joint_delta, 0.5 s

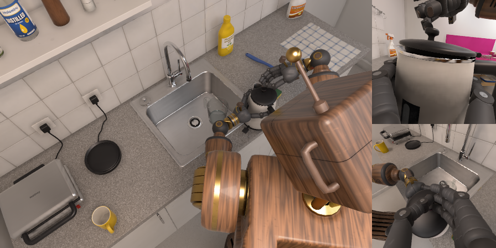R joints 49 -12 59 49 -102 15, 662 65 1171, -11 82 -56, 99 14 0, 0, tips 0 -8 145, 23 2 146, 0 6 148, -23 2 146. L joints 8 1 80 102 -51 -8, 638 66 1060, 63 -77 12, -77 -64 0, 119, tips 0 68 146, 23 -65 147, 0 -69 147, -23 -76 145. Torso joints 917. Camera -159 215 2133, 51 15 -85, 15 -99 -8

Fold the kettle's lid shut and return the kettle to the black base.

R504496490482503495500t500503499i500499500m500494498r500499500 L500504499506497497485t500467504i500525503m500524505r500505502
